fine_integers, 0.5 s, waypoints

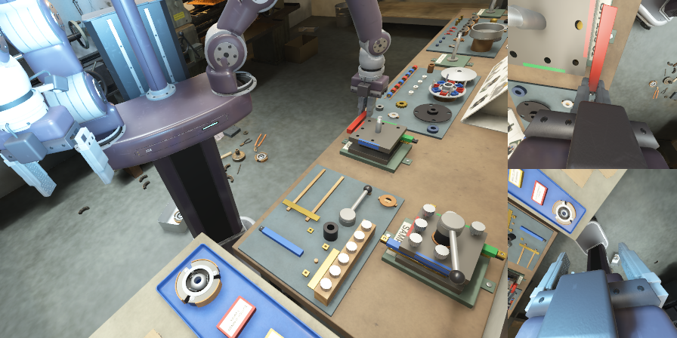R 329 -207 330, 0 0 -100, -34 -94 0, 94. L 201 560 74, 0 -1 -100, -93 -37 1, 16. Base. Camera 790 -48 613, -71 23 -67, 45 88 -16
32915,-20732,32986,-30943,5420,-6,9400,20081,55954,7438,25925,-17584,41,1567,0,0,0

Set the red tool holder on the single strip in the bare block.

32917,-20687,32994,-30938,5420,17,9400,22202,56423,5702,25849,-17678,50,15,10,-5,0
